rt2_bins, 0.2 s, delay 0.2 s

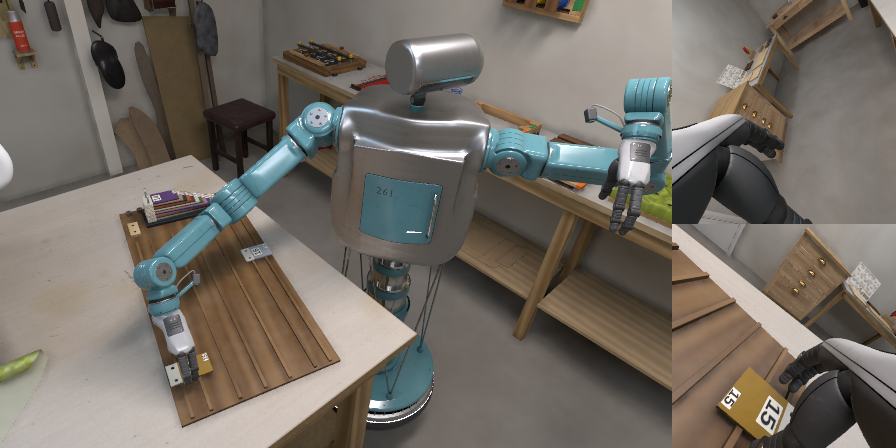R 594 -400 41, 0 0 -100, 74 67 0, 67, tips 15 5 124, 21 87 125, 4 87 125. L 314 411 450, 0 0 -100, -100 0 0, 96, tips 15 12 123, 21 -106 124, 4 -106 125. Base. Camera 1175 32 937, -79 -15 -59, -23 97 5

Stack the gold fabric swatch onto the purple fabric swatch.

0 128 128 125 126 128 126 118 128 131 128 128 124 128 128 125 128 128 128 128 128 128 128 0 128 128 128 128 128 128 128 128 128 128 128 128
